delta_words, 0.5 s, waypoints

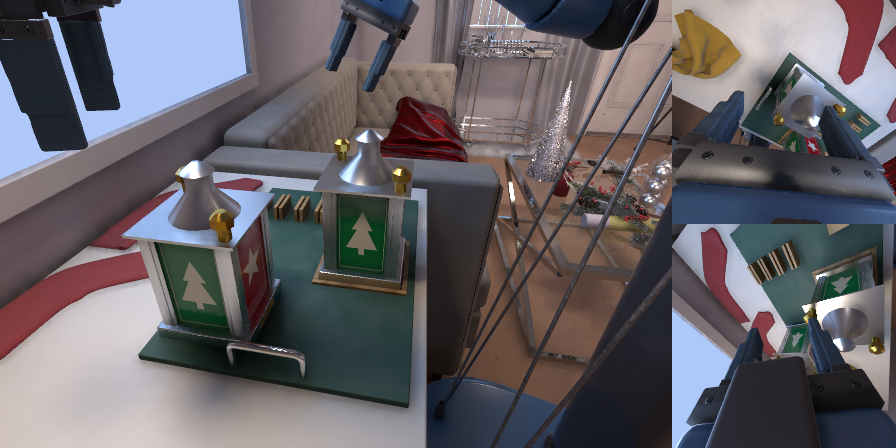R 24 104 633, -41 91 0, 81 36 -46, 60. L -209 82 318, -4 100 2, -23 -3 97, 94. Base. Camera 1179, 0 51 86, 100 0 0

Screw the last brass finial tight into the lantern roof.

R down 1 away 17 tipaway 1 tipleft 1 L right 0
